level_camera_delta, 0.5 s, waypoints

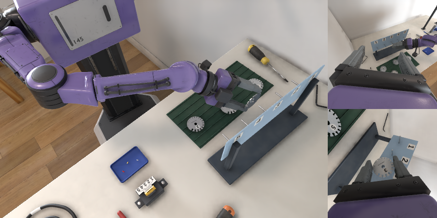R 188 563 378, 88 47 -8, 46 -82 34, 59. L 253 336 629, 17 41 -89, -98 19 -10, 94. Camera 1518, -9 84 53, 99 10 0

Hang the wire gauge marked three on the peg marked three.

R512505490500500500490 L500500500
